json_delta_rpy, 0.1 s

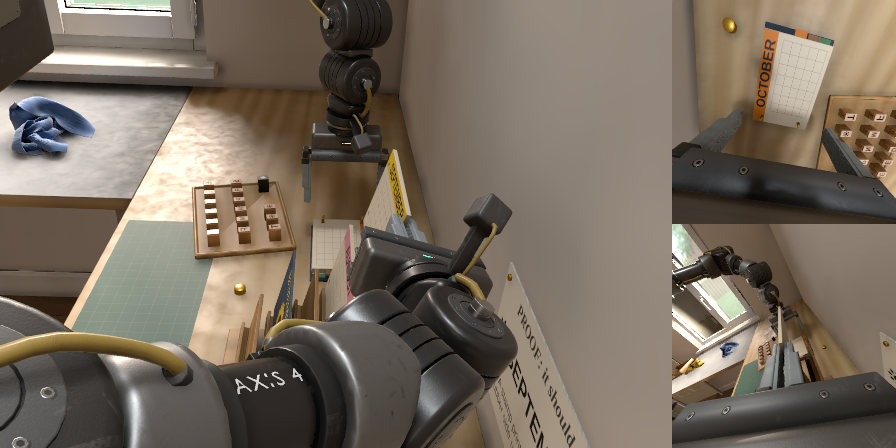R 557 -72 272, -5 99 -15, 96 1 -28, 4. L 506 314 88, 0 -1 -100, -100 -2 0, 110. Base. Camera 484 -581 602, 1 84 -54, 100 1 4

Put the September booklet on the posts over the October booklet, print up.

{"right": {"position": {"x": -9.5, "y": 10.8, "z": 2.3}, "rotation": {"roll": -0.2, "pitch": 3.7, "yaw": 0.1}, "grip": 0.00}, "left": {"position": {"x": -3.7, "y": -6.4, "z": 17.2}, "rotation": {"roll": 0.0, "pitch": 0.2, "yaw": 0.1}}}
